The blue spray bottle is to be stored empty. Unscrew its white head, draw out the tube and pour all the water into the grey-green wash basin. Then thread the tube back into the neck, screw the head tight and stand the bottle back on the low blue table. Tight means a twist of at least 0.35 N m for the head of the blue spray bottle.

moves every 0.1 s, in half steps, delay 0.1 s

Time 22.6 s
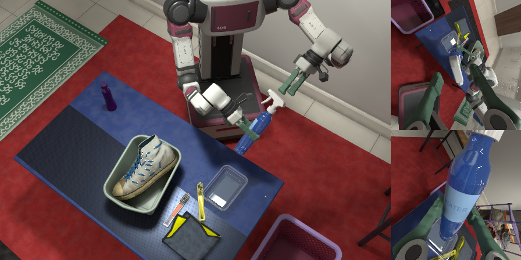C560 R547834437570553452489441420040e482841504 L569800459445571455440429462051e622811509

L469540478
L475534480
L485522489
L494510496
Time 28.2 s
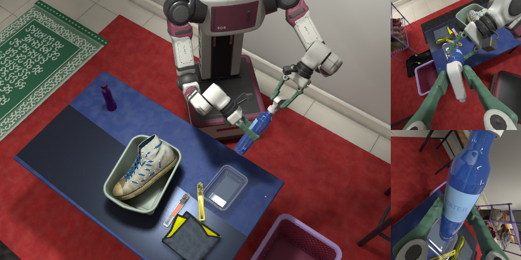C560 R547834437570553452489441420040e482841504 L564807455445570455435497576035e616816508

L535456529496504495500
L526468522475530480500
L507492508455558464500
L500502500447570455500
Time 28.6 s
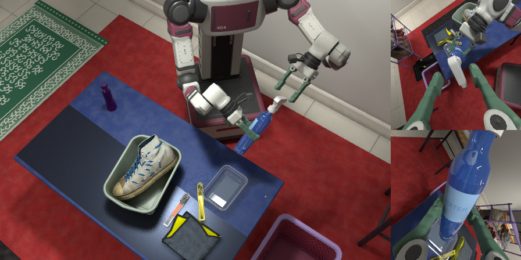C560 R547834437570553452489441420040e482841504 L569800459445570455455520587057e623811509

L500502500444572454500
L500502500444572454500
L500502500444570454500
L498502501445572455500
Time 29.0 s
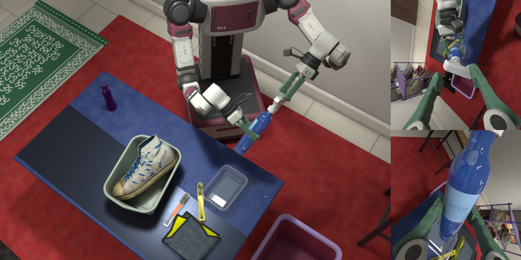C560 R547834437570553452489441420040e482841504 L569800459445571455518562576057e623810509

L498502501445572455500
L500502500443572454500
L500502500443572454500
L501502502444572454500
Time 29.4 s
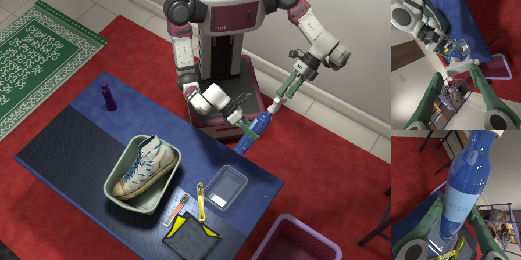C560 R547834437570553452489441420040e482841504 L569800459445570455574566513057e623811509

L501502502444570454500
L500500500444570454500
L500502500444572454500
L500502500444572454500
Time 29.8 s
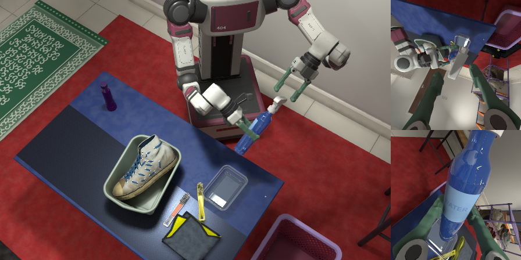C560 R547834437570553452489441420040e482841504 L569800459445571455582534454057e623810509

L500502500445572455500
L500502500445572455500
L500502500444572454500
L500502500444570454500
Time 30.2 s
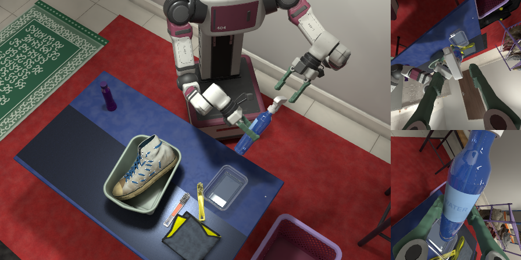C560 R547834437570553452489441420040e482841504 L569800459445571455546481413057e623811509

L498500501444570454500
L499502503444572454500
L501502502444572454500
L500502500444572454500
